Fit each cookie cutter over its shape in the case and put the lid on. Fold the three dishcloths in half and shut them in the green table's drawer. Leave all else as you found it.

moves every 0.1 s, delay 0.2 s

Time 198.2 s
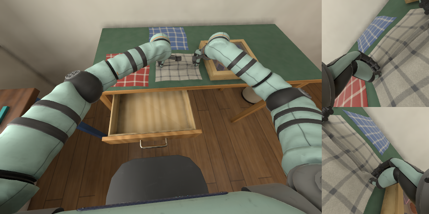C563 R554608368500600500494500600005t513533603i517551605m504551604e601570286 L506608366500600500506500400006t513467603i517450604m504447604e450561294 E495550

R500503499t501507497i500495498m500498499 Lt501494498i500505498m500502499
Rt501509497m500497499 Lt502484494i500511496m500506498
R500502499t501509497i500494498 Lt502483493i500512495m500506498
Rt501515493i500489496m500495498 Lt502481490i499515494m500506498
Rt502520489i500485494m500493497 Lt502480489i499516493m500506497
hold
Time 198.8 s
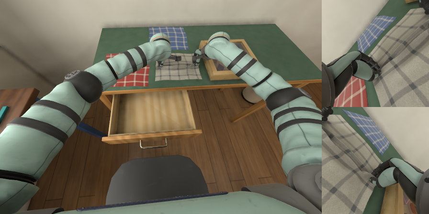C563 R554608368500600500494500600000t514538602i518550604m503550604e601569285 L506608366500600500506500400000t514463602i518451604m504451603e449561294 E495550

Lm500506498
Rt503520489i498485494m501493497 Lt502480489
R499502498m501492497 Lm500505499
hold
Lt501479489
Li495515493m501504498
hold
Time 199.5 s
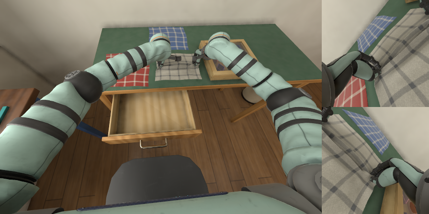C563 R554608368500600500494500600000t513539602i520549604m504549604e601569285 L506608365500600500506500400000t514462602i522453604m503455603e449561294 E495550

hold
R499499498 L499499499i495516493
R499496498 L499496499m500505498
R499493499t503520489i497485493 L499493498
R499490499 L499491498t503481490i496516493
R499490498 L499490498
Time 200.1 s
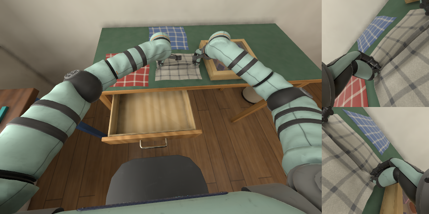C563 R554607367500600500494500600000t513538602i519549604m504549604e601569285 L506607365500600500506500400000t513460601i520453604m503454603e449561293 E495550

R499491498 L499490498t503480489i497517492
R500488499i500484493 L499488498m501506498
R500484499 L499485498t504480489i498518492
R500483499 L498484498m501506497
R499483498 L498483498
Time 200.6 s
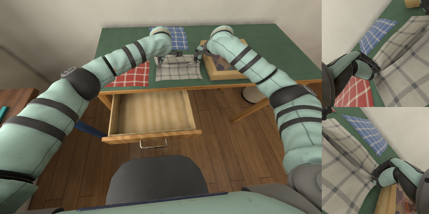C563 R554601367500600500494500600000t513538602i518549604m504549604e602566286 L506601365500600500506500400000t512460602i517453605m504454604e448559294 E495550

R499482498 L499482498t504479488m500507496
R499481499 L499482497
R500482499 L499482497t504478488
R500482498 L499483498
R500482498 L499483498
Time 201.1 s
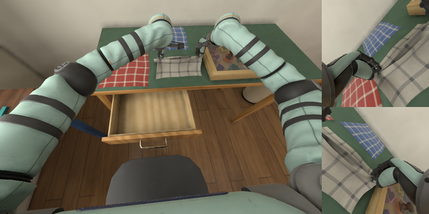C563 R554592367500600500494500600000t513538602i519549604m504549604e602562287 L506592364500600500506500400000t513461602i520455605m504454604e448555295 E495550

R499483498 L498482498
R499482498 L498482498
R499482499 L499482498
R500482499 L499482498
R500482498 L498483497
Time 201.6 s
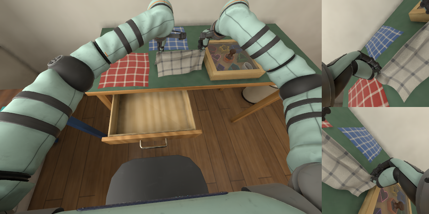C563 R555583367500600500494500600000t513538602i519549604m504549604e603557288 L506583364500600500506500400000t513460602i521455605m504454604e448550296 E495550

R499482498 L499483497
R499483499 L499483498
R500489498 L499489498
hold
R499498499
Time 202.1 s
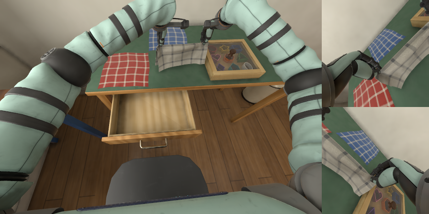C563 R555575367500600500494500600000t513539602i519549604m504549604e603553289 L506575364500600500506500400000t513460602i521455605m504454604e448547296 E495550

hold
hold
hold
hold
hold
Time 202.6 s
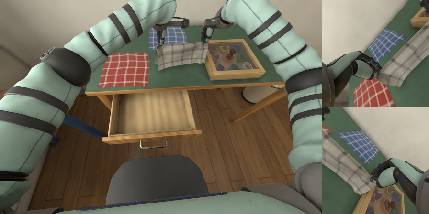C563 R555575367500600500494500600000t513538602i519549604m504549604e603553289 L506575364500600500506500400000t513460602i521455605m504454604e448547296 E495550

hold
hold
hold
hold
Le500492501
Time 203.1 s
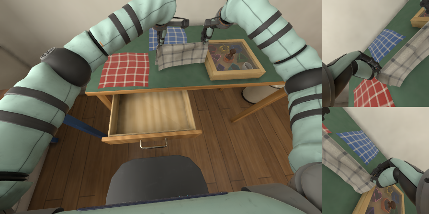C563 R555575367500600500494500600000t513538602i519549604m504549604e603553289 L506575364500600500506500400000t513460602i521455605m504454604e448547296 E495550

Le496480502
Le496472502
Le498471500
Le501472499
Le504471498
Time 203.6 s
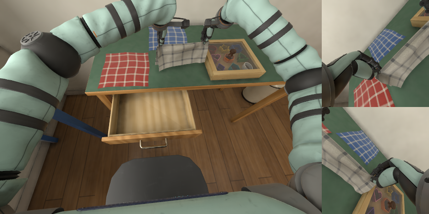C563 R555575367500600500494500600000t513538602i519549604m504549604e603553289 L506575364500600500506500400000t513460602i521455605m504454604e446536296 E495550

Le506471496
R498497497 L498496497e504478496
R497497494 L496496494
R495496491 L495496491
R494494488 L493494488
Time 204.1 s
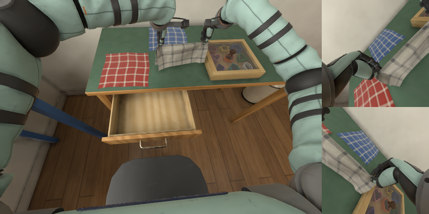C563 R554575366500600500494500600000t513538602i519549604m504549604e603553289 L505575363500600500506500400000t513460602i521455605m504454604e445522295 E495550

R492493485 L492493484
R492492482 L491492481
R490492481501500500500 L490493480
R488494480 L488495479
R486496479 L486496479500499501500
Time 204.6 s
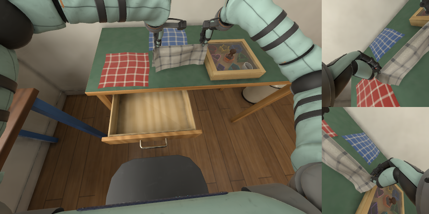C563 R550572358500600501494499600000t513539602i519549604m504549604e605551288 L501572355501600500506500400000t513460602i521455605m504454604e437517293 E495550

R485497478 L485497478
R484498477 L484498477499500500500
R483498477 L483499477
R483499478 L483499478
R484498478 L483499478
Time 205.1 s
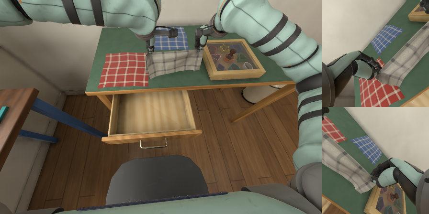C563 R541571345501600501494499600000t513539602i519549604m504549604e606549288 L492571342500600501507501400000t512460602i521455605m503454604e426513290 E495550

R484498477 L484498477
R484499477 L484498477
R484498478 L484498478
R483498478 L484498478
R484499477 L484500477
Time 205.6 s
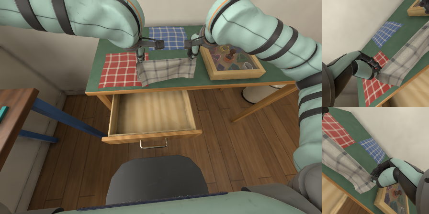C563 R532571333501600501494499600000t513539602i519549604m504549604e604546290 L483571330500600501506501400000t512460602i521455605m503454604e415509285 E495550

R485500477499500500500 L485501477
R487502477498500500500 L487502477498500500500
R488504476e491499505 L488503476
R489505476498500500500e491500505 L489505476498500500500
R489504476497500500500e490497506 L490505476497500500500
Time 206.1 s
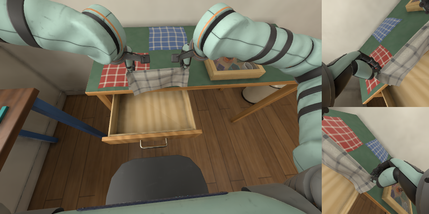C563 R525573322500600500494500600000t513539602i519549604m504549604e600543293 L476573319501600499506499400000t512460602i521455605m503454604e407507280 E495550

R489505476497500500500 L489505476497500500500
R489505476498500500500 L489505476497500500500
R492506478498500500500 L492507478
R497510480497500500500 L497510481497500501500
R500512483497500500500 L501512483
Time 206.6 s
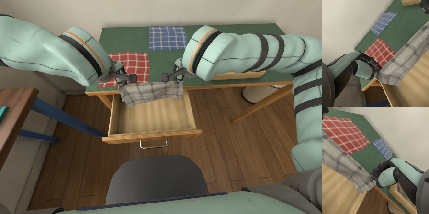C563 R519577310500600496494504600000t513538602i519549604m504549604e595540296 L470577306501600495506495400000t512460602i521455605m503454604e401507276 E495550

R501512484497500500500 L502513484497500500500
R502513484497500500500 L502513484496500500500
R501513484497500500500e499511500 L501513483497500500500
R501512485497500499500e498511500 L501512484498500499500
R501510486497500499500 L504511486497500499500e513490504
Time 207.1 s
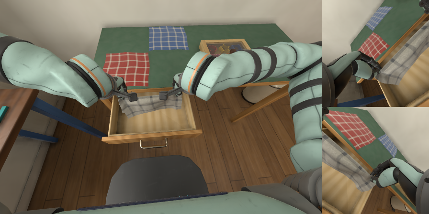C563 R519585301500600490494510599000t513538602i519549604m504549604e594543296 L471584297500599490506490401000t512460602i521455605m503454604e403510278 E495550

R501509487498500500500 L505510487e542446496
R502510488498500500500 L503510488498500500500e576419484
R502511490498500500500 L500509491e598424474
R501512492 L498509493499499501500e594453476
R500513493499500500500e500520497 L497510494498499501500e571482485
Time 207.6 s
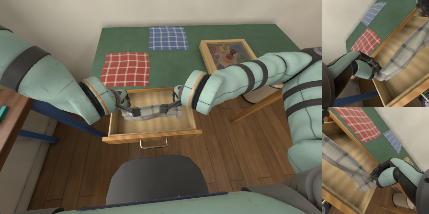C563 R520592295501599486494514599000t513538602i519548604m504549604e593547297 L472592291502599486506486401000t512460602i521455605m503454604e433483273 E495550

R499512494e500533494 L498512494e544499497
R499512494499500500500e499547489 L499513494499500500500
R499513493499500500500e498548487 L500513494499500500500e499515516
R500513493e498538487 L500513494499500500500e490517519
R500511493500500500500e499526489 L500511494e489517518
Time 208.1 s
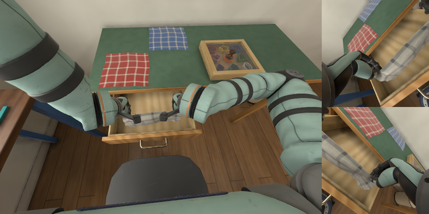C563 R520599291501599484494516599000t513538602i519548604m504549604e592566293 L471599288501599484507484402000t512460602i521455605m503454604e453481272 E495550

R500508494e500517492 L501509495e490515515
R500506495500500500500e500510495 L500507496499500500500e492513512
R500505497e501504497 L500505496e493509508
R499502498
hold
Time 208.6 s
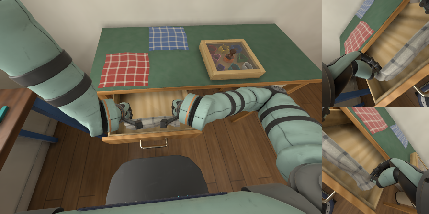C563 R520605289501599484494516598000t513538602i519548604m504549604e592573289 L472604286501598482506482402000t512460602i521455605m503454604e448488279 E495550

hold
hold
hold
hold
hold
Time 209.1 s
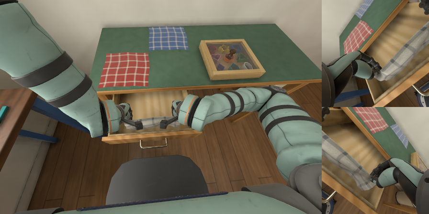C563 R520605289501599484494516598000t513538602i519548604m504549604e592573289 L472604286501598482507482402000t512460602i521455605m503454604e448489279 E495550

hold
hold
L499500499
R500500500 L499501500
R500502501499500500500e502500499 L499502500501500500500e494507506
R500503501e502497500 L499503500e491509508
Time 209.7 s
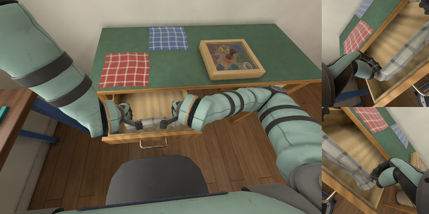C563 R520605289501599483494517598000t513538602i519548604m504549604e592574289 L472605286501598482507482402000t512460602i521455605m503454604e448489280 E495550

R499503501e502499499 L499504501e491510507
R499502501e501503497 L500504502e491509507
R500503501 L500503502e489510507
R500503502 L500503501e490509506
R499502501 L499504501e491510506
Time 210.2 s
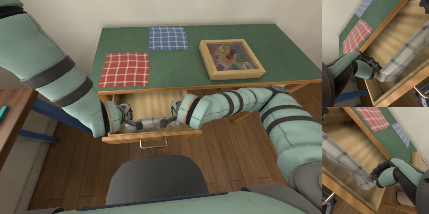C563 R520608290501598483494517598000t513538602i519548604m504549604e593574288 L471607287501599483507483402000t512460602i521455605m503454604e443494283 E495550

R499503502 L499504502e490509506
R499503502 L499503503501500499500e491509505
R499502502 L500503503e491509505
R500502502501500499500 L500502503501500500500e493509504
R500502503 L499502503e494508503
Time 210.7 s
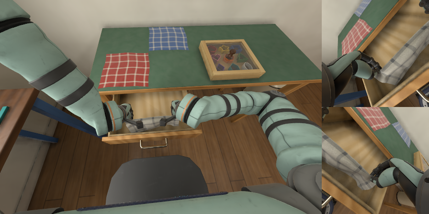C563 R520610292501598483494518598000t513538602i519548604m504549604e593577286 L471610289502599483506483402000t512460602i521455605m503454604e439499286 E495550

R499502503501500500500 L499502502501500500500e491509504
R499502503 L499502503e493509503
R499502503501500500500 L499502503501500500500e493508503
R500502503501500500500 L500503503501500500500e491510504
R500501503502500500500 L500502503e493508503
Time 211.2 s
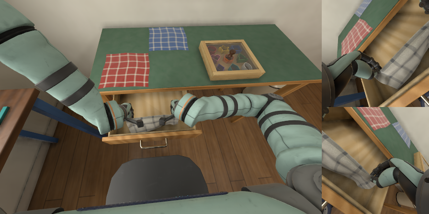C563 R520612294501599484494516598000t513538602i519548604m504549604e593579285 L471612291501599485507485401000t512460602i521455605m503454604e435503288 E495550

R499502502 L499502503501500500500e494509502
R499502503e501505497 L499502503502500500500e492510503
R499502504501500501500e502504494 L500502503e492509503
R499501502e502503495 L500502503e493508502
R500503501501500500500e500504497 L499503502501500500500e493510503
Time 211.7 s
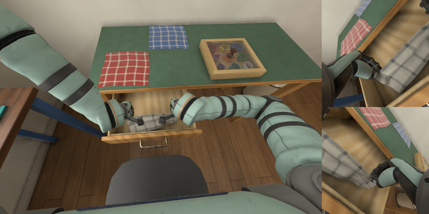C563 R520614297501599486494515599000t513538602i519548604m504549604e594581283 L471614293501599487507487401000t512460602i521455605m503454604e431507289 E495550

R500502504e500503498 L499502503e493509502
R499502504501500500500 L500502503501500500500e492508502
R499502503 L500502503e493509502
R500502502501500500500 L499502503501500500500e494509501
R500502502 L499502503e493509501
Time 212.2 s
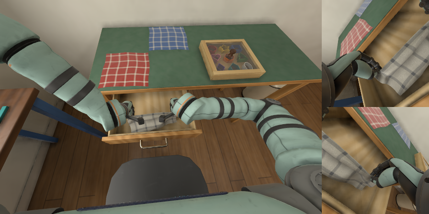C563 R519615299501599487494513599000t513538602i519548604m504549604e594582282 L471615295501599488506488401000t512460602i521455605m503454604e428511290 E495550

R499501502502500500500 L500502503502500500500e493509502
R499503503 L500503502e493511502
R499502504501500500500e500506494 L499503503e493510501
R500502503502500500500e500508492 L499503503502500500500e494510501
R500503501e500506495 L500503502e494511501
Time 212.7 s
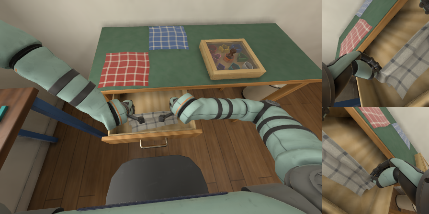C563 R519618301501599489494511599000t513538602i519548604m504549604e594585281 L471618298501600490506490401000t512460602i521455605m503454604e424517291 E495550

R500502502502500500500 L500502502502500500500e494510501
R500502503 L499502503502500500500e494511500
R500503503502500500500 L499503503502500500500e494510501
R499503502 L500503502502500500500e494511501
R499503502502500501500 L500503502e493512500
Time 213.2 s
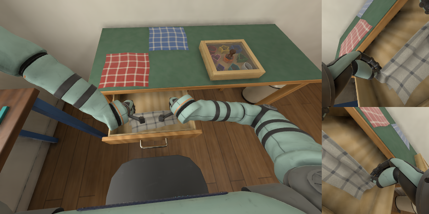C563 R519621304501600492494508600000t513538602i519548604m504549604e594587279 L471621300501600493507493400000t512460602i521455605m503454604e421523292 E495550

R500501502502500501500 L500502503502500500500e494510500
R500502502502500500500 L499503502502500500500e495511500
R500503503502500500500 L499503502502500500500e495510500
R499503503502500500500 L500503503502500500500e495510500
R500502502502500500500 L500503503502500500500e494512499
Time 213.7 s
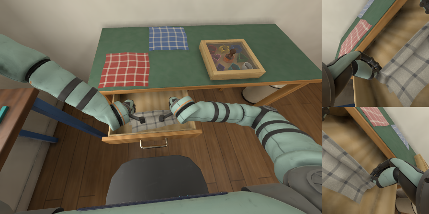C563 R519623305500600496494504600000t513539602i519549604m504549604e595587278 L470623302501600497507497400000t512460602i521455605m503454604e419528292 E495550

R500502502 L500502502502500500500e495510499
R500503502502500500500 L500502502502500500500e495511499
R499503502 L500503502502500500500e494512499
R499502503502500500500 L499503503502500500500e496510499
R500502503 L499503503502500500500e496509499
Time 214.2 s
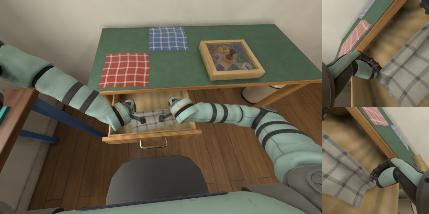C563 R519625307501600499494501600000t513539602i519549604m504549604e595588278 L470625304500600500507500400000t512460602i521455605m503454604e416534292 E495550

R500503502502500501500 L500503502502500500500e496510499
R500503502 L500503502502500500500e496510499
R500502502502500500500 L500502502502500500500e495510498
R500502503 L500502502502500500500e495510498
R499503502502500500500 L499503503e496510498
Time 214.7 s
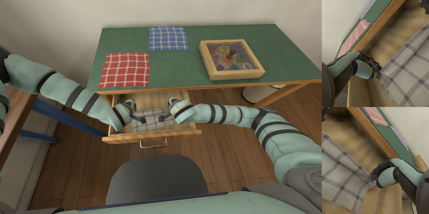C563 R519628309500600502494498600000t513539602i519549604m504549604e595588277 L470628306500600503507503400000t512460602i521455605m503454604e414539291 E495550

R499503502 L499503503502500500500e496510498
R500502503502500500500 L500502502502500500500e496510498
R500502503 L500502502502500500500e496512497
R500503502502500500500 L500503502502500500500e496511497
R500502502 L499503503502500500500e497509498
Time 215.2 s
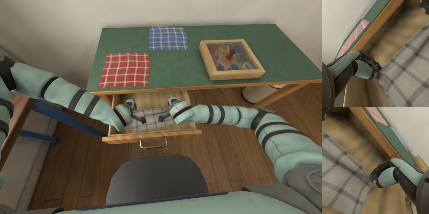C563 R519630311500600505494495600000t513539602i519549604m504549604e595589277 L470630308500600506507506400000t512460602i521455605m503454604e411545290 E495550

R500502502502500501500 L499503502502500500500e499507499
R500503503 L500502502502500500500e501505500
R500503503502500500500 L500502503502500500500e501504500
R499502503502500500500 L500503503502500500500
R499502502502500500500 L500503502502500500500
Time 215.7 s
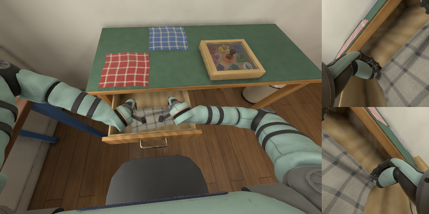C563 R519632313500600508494492599000t513539602i519549604m504549604e595589277 L470632310500600509507509401000t512460602i521455605m503454604e411548289 E495550

R500502502502500500500 L500503502502500500500
R500503502502500500500 L500503502
R500503503 L500502503502500501500
R500502502502500500500 L499502503
R499502502 L499503502502500500500
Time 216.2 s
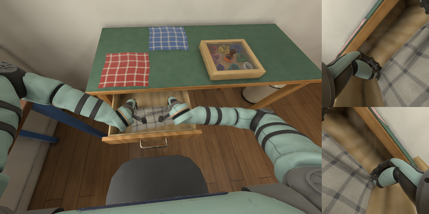C563 R519634315500599512494488599000t513539602i519549604m504549604e594589276 L470634313499599513507513401000t512460602i521455605m503454604e411550289 E495550

R499502503501500501500 L500502502e498507498
R500501503502500501500 L500501503502500500500e497508497
R500501502 L500501503e496509496
R500502502501500500500 L500502502501500500500e497508497
R500502503501500500500 L499502502
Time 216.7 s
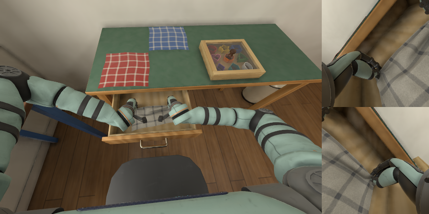C563 R518636317499599515494485599000t513539602i519549604m504549604e594590276 L470636314499599516507516401000t512460602i521455605m503454604e410554288 E495550

R500501503501500500500 L499501503502500500500
R499501502502500500500 L500501503
R499501502 L500501501
hold
L500499500
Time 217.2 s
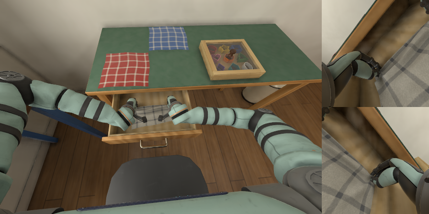C563 R518638319499599517494483598000t512539602i519549604m504549604e594590276 L470637316499598517507517402000t512460602i521455605m503454604e410556288 E495550

hold
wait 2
Rt502512494i498491496m500496498 Lt503488493i496510494m500503498
Rt501493501i499503500m499506500 Lt501507500i498497499m500492500
Rt500479503i499513501m499513501 Lt501523503i498484501m500487501
Rt501476503i500515501m500514501 Lt502527503i499482500m500485501
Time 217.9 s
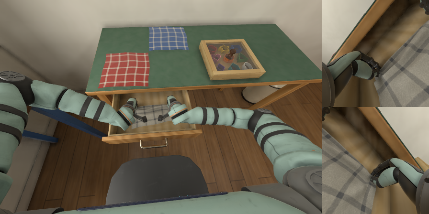C563 R518638319499599517494483598002t513536602i518550604m504552604e594590277 L470637316499598517507518402000t511462601i519452604m503449604e410556288 E495550

Rt500475502m500509501 Lt501523502i499485500m500489501
Rt500478501i500505500 Lt500520501i499494500
Rt500480501i500501500 Lt500517500m500499500
Rt500483501 Lt501514500i500501500
R501503499 Lt501512501
